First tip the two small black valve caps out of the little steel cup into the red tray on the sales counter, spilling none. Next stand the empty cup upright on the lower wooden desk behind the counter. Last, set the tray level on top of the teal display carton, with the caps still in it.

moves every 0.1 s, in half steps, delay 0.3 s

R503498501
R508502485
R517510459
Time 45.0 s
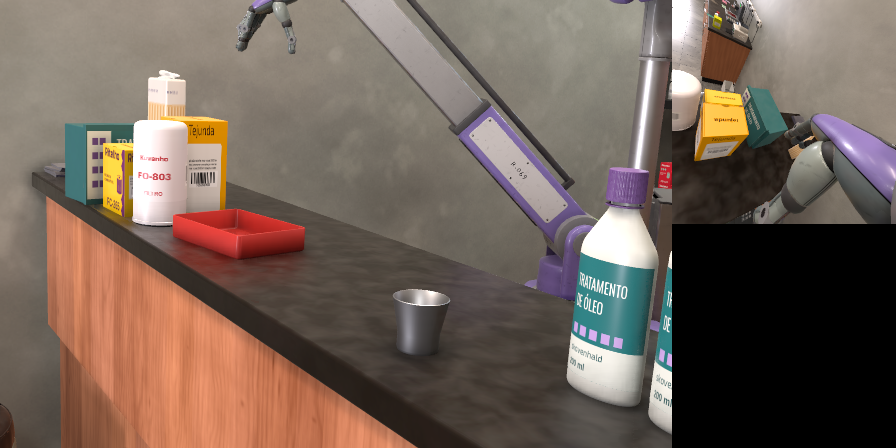C511 R462497692500600500403500523093t515490622i521603619m504605623r487605619l472601598e508464688

R524518434498500501500
R528522416496498501500
R532526406494498500500
R535528403494498500500
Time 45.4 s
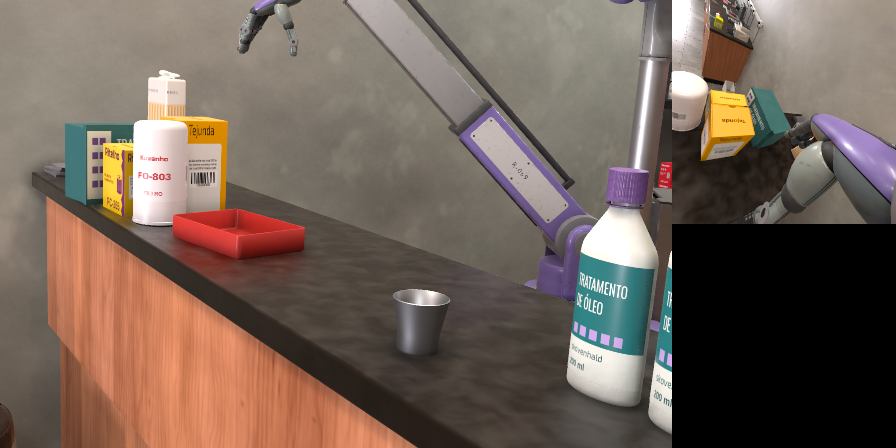C511 R464498686500600500403500523093t515490622i521603619m504605623r487605619l472601598e510465685

R533526404492498500500
R532526402490496501500
R532526402487496500500
R533526404487496500500
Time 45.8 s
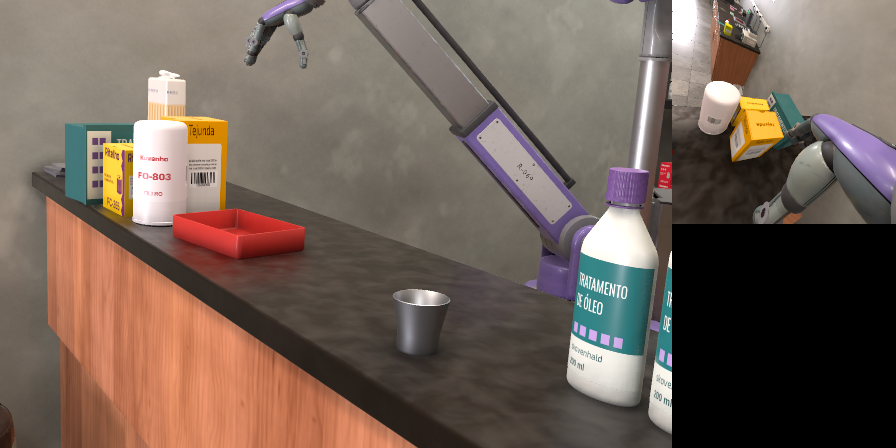C511 R470504665499600496402500522093t515490622i521603619m504605623r487605619l472601598e516471669

R533528404485496500500
R533528404485496500500
R533526404485494500500
R531526405484494501500
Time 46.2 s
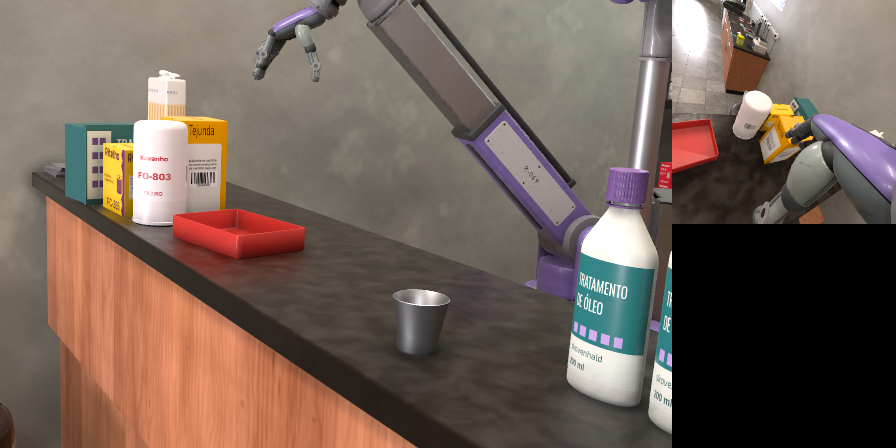C511 R477511643499599488402501519093t515490622i521603619m504605623r487605619l472602598e522477654

R531528405482494502500
R531528405482494502500
R533528404484494501500
R531528405482494502500
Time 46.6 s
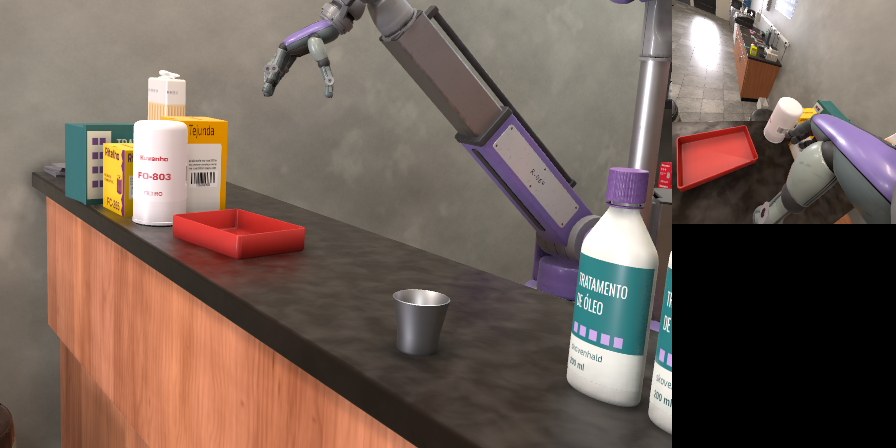C511 R484517621499597477401502515093t515490622i521603619m504605623r487605619l472602598e529484640

R533528404482494502500
R532526406482494502500
R531528405479494500500
R531528405479494500500
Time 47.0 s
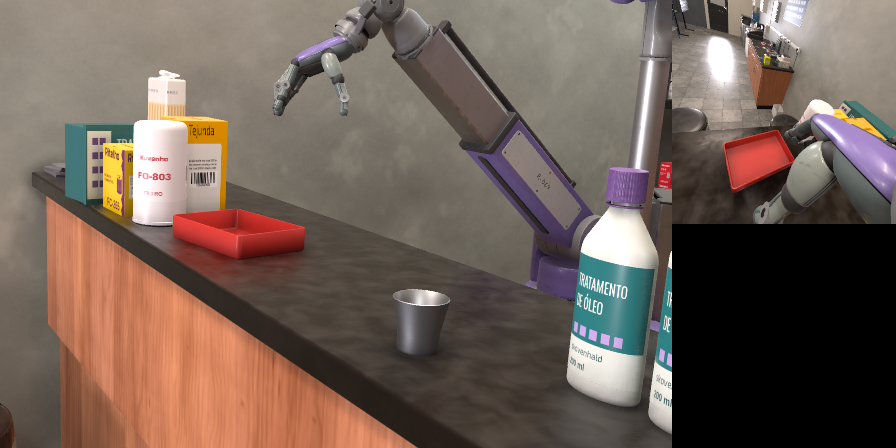C511 R490523599499594465401503511093t515490622i521603619m504605623r487605619l472602598e535492628

R532528402482494502500
R531528403482494502500
R531528403480494502500
R531528405482494502500
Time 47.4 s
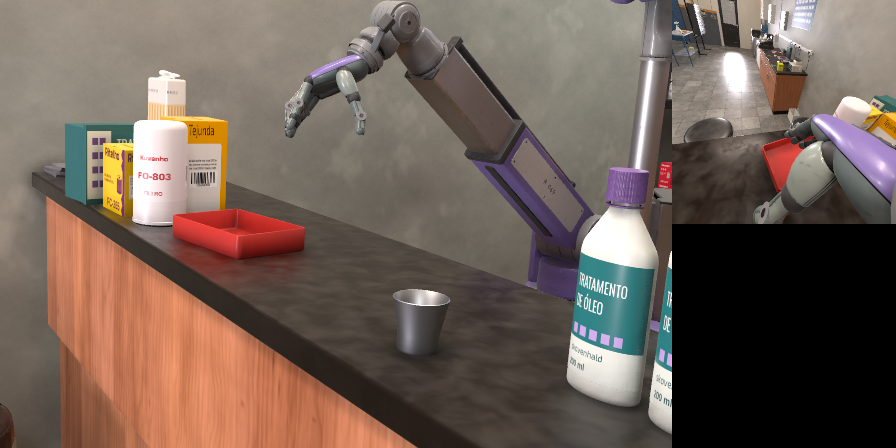C511 R497530577500588453400504506093t515490622i521603619m504605623r487605619l472602598e540500616

R533528404482494502500
R531528405482494502500
R529528405482494502500
R529528405482494502500
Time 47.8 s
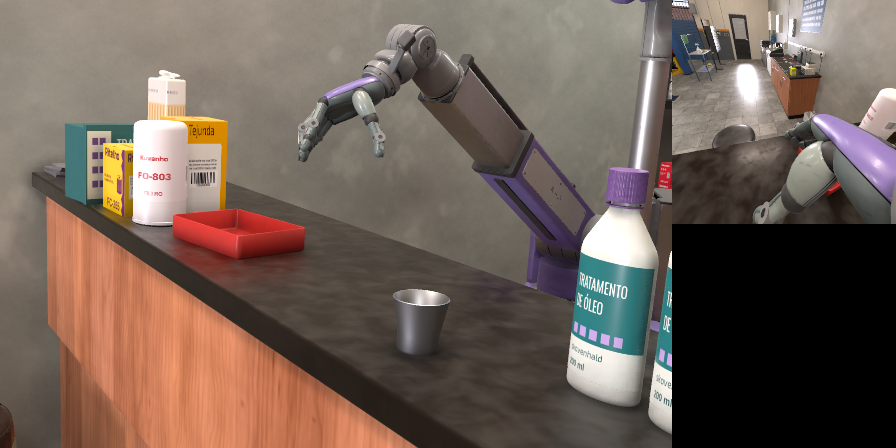C511 R504536555502581442400503501093t515490622i521603619m504605623r487605619l472602598e545509603

R531530403484494501500
R531528403484496501500
R529528403484496501500
R531530403485496500500
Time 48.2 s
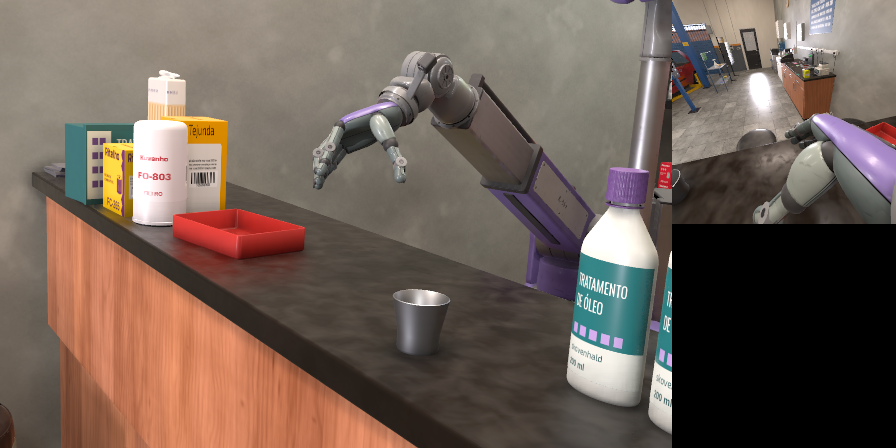C511 R510542533504573432400502496093t515490622i521603619m504605623r487605619l472602598e550518589

R529528403485496500500t500504500i500497501m500496500r500496500l500498501
R529530403486496502500t500505500i500496501m500495500r500495500l500497502
R526530408488496502500t500503500i500499500m500499500
R524528415488496502500t500512502i500495502m500497501
